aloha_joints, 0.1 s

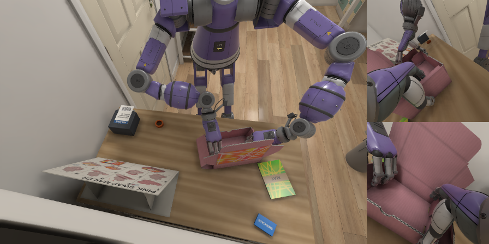R joints 72 37 -90 114 6 -72 83, 461 -54 49, 16 1 -99, 98 13 16, 96, tips 15 -20 118, 21 113 119, 4 113 121, -13 122 114. L joints 100 41 -122 77 -27 41 78, 458 130 27, -1 -14 -99, 9 99 -14, 25, tips 15 -30 124, 21 -71 126, 4 -68 125, -12 -64 121. Torso joints 478. Base. Camera 813 -128 828, -53 -8 -84, 1 99 -10
[1.738, 0.707, -2.124, 1.351, -0.475, 0.718, 1.359, 0.26, 0.015, -0.030, 0.124, 0.021, -0.071, 0.126, 0.004, -0.068, 0.125, -0.012, -0.064, 0.121, 1.253, 0.649, -1.574, 1.990, 0.107, -1.255, 1.456, 1.00, 0.015, -0.020, 0.118, 0.021, 0.113, 0.119, 0.004, 0.113, 0.121, -0.013, 0.122, 0.114, 0.478, 0.000, 0.000, 0.000]

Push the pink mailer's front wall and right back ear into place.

[1.738, 0.705, -2.123, 1.347, -0.474, 0.721, 1.359, 0.25, 0.015, -0.030, 0.124, 0.021, -0.071, 0.125, 0.004, -0.067, 0.125, -0.012, -0.064, 0.121, 1.258, 0.644, -1.571, 1.964, 0.151, -1.234, 1.442, 1.00, 0.015, -0.017, 0.119, 0.021, 0.113, 0.119, 0.004, 0.111, 0.122, -0.013, 0.110, 0.120, 0.478, 0.000, 0.000, 0.000]
